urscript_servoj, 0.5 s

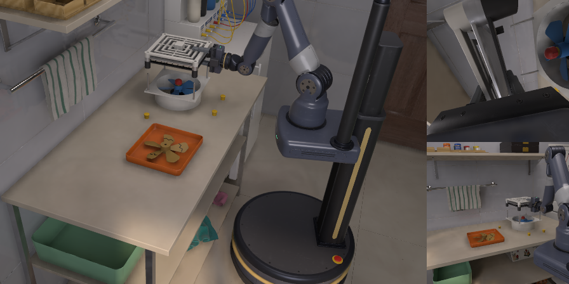R joints 30 40 120 -19 -72 96, 537 -195 231, 98 -21 2, 2 0 -100, 42. Torso joints 501. Base. Camera 402 1614 1087, 1 -81 -58, -100 -6 7
servoj([0.5216, 0.7024, 2.0938, -0.3277, -1.2598, 1.6837])
rq_move(158)
set_torso([0.501])
set_base([0.000, 0.000, 0.0000])

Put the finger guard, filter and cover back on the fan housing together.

servoj([0.5213, 0.7351, 2.0894, -0.3234, -1.2996, 1.6739])
rq_move(166)
set_base([0.000, 0.000, 0.0003])
